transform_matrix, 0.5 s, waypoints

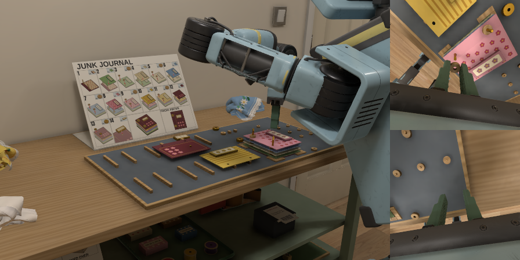R 377 -180 60, 0 0 -100, -1 -100 0, 31. L 368 96 122, 0 0 -100, 60 -80 0, 19. Base. Camera -486 1040 514, 76 -57 -32, -59 -81 3
right matrix: 1.000 -0.010 -0.001 0.377 -0.010 -1.000 0.000 -0.180 -0.001 0.000 -1.000 0.060; gripper: 0.031
left matrix: 0.803 0.597 -0.002 0.368 0.597 -0.803 0.003 0.096 0.000 -0.004 -1.000 0.122; gripper: 0.019
base: 0.000 0.000 0.000

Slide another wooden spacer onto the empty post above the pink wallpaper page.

right matrix: 1.000 -0.002 0.001 0.377 -0.002 -1.000 -0.001 -0.180 0.001 0.001 -1.000 0.060
left matrix: 0.805 0.593 -0.003 0.369 0.593 -0.805 -0.005 0.096 -0.005 0.003 -1.000 0.103; gripper: 0.000
